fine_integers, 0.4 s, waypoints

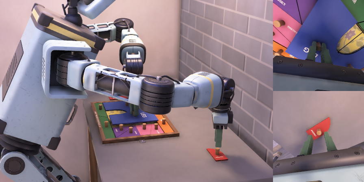R 552 -398 59, 1 0 -100, 43 90 1, 34. L 359 -10 47, 0 0 -100, -36 93 0, 15. Base. Camera -120 -1531 696, 29 90 -33, 95 -31 0
55170,-39844,5946,6871,30573,99,3354,35919,-951,4746,-5732,30855,39,1454,0,0,0

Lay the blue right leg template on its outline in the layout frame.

55169,-39802,5962,6871,30568,87,3354,35755,-855,4266,-5728,30853,43,0,-20,-7,1
